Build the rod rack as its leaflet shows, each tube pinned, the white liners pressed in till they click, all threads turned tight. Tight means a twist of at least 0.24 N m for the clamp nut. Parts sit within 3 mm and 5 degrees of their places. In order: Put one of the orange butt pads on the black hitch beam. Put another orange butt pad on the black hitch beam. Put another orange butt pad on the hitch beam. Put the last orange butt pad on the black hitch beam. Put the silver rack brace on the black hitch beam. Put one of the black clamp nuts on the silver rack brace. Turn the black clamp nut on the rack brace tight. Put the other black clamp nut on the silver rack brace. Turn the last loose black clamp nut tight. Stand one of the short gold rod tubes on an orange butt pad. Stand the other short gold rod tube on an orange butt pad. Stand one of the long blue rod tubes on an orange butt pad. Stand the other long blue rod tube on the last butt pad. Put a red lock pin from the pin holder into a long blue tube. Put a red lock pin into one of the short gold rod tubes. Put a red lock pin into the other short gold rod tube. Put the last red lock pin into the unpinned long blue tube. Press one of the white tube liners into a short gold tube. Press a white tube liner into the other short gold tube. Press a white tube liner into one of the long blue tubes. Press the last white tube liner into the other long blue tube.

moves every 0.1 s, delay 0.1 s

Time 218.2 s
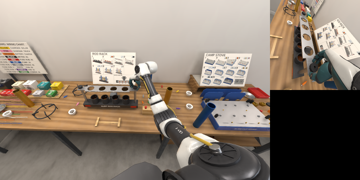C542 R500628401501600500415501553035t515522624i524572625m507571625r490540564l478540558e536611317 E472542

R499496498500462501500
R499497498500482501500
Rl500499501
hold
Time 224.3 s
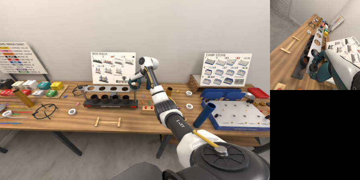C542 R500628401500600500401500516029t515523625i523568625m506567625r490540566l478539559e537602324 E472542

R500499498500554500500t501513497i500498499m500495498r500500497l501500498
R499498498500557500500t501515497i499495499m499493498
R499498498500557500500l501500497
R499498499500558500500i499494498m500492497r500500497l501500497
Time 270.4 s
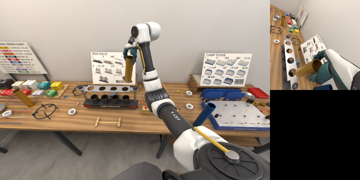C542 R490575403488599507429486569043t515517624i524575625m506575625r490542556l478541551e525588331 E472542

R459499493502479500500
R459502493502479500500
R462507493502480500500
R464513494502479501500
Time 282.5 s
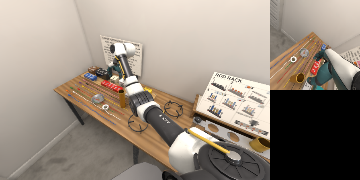C542 R466605404501600500410501544067t515506624i524587626m506588626r490541566l479539559e507588326 E472542

R504517499500502500500
R508536500500504500500
R512551501500505500500
R512549502500506501500
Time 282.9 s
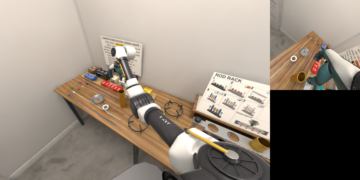C542 R467611404501600500411501546067t515506624i524587626m506588626r490541566l479539559e509591324 E472542

R512549501500506501500
R510546500500505501500
R506531499500503500500
hold
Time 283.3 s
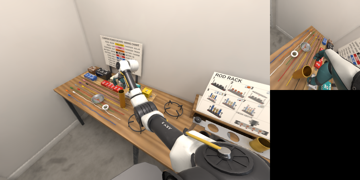C542 R471628405500600500415500552067t515506624i524587626m506588626r490541566l479539559e513601320 E472542

hold
hold
R499516498
R499534499
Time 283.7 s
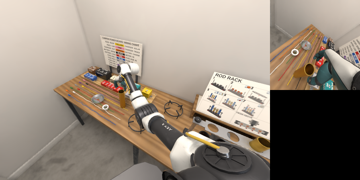C542 R472634405500600500416500553067t515506624i524587626m506588626r490541566l479539559e514602320 E472542

R500542498
R500532499
R500518498501500500500
hold
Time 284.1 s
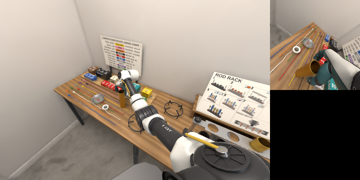C542 R472646405500600499415500553067t515506624i524587626m506588626r490541566l479539559e514604318 E472542

hold
hold
hold
Rt500505500i500496500m500495500
hold
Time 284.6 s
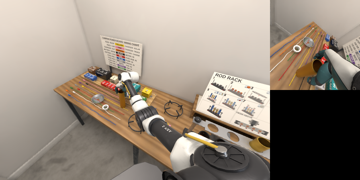C542 R472650405500600500415500553067t515506624i524587626m506588626r490541566l479539559e514605318 E472542

Ri500496500m500495500
Rt500504500i500495500m500494500
Rt500504500i500495500m500494500
Rt500504500i500495500m500494500
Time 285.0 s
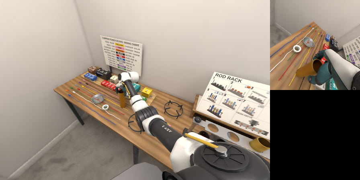C542 R472650405500600500415500553058t515511624i524583626m506583626r490541566l479539559e514605318 E472542

Rt500504500i500495500m500494500
Rt500504500i500495500m500494500
Rt500504500i500495500m500499499
Rt500499500i500494500
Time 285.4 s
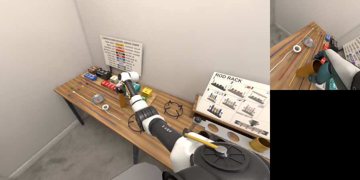C542 R472649405500600500415500553047t515515625i524577626m506576626r490541566l479539559e514605318 E472542

Rt500504500i500498500m500496499
Rt501512498i499495499m500491498r500500498l500500498
Rt501522496i499492498m500489497r500500497
Rt502524495i499490498m499489497l501500497
R500489499i499489498m499487497r500500497
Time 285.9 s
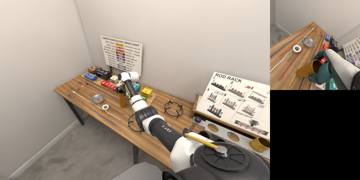C542 R472649405500600500415500553044t515515625i524574626m506574625r490541565l479539558e514605318 E472542

R500473498r500500497l501501498
R502454498501501501500l500500498
R506443497501503502500r500500497l500500498
R513440496502505502500
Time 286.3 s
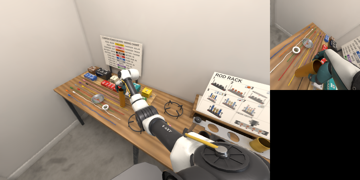C542 R472642405500600500416500554043t516516624i524574625m506574626r491541561l479540555e514604318 E472542

R518439495502506502500t500523496r499500497l500501498
R522439494502506503500
R523440494502506503500
R524441494502507503500r500501498l500501498
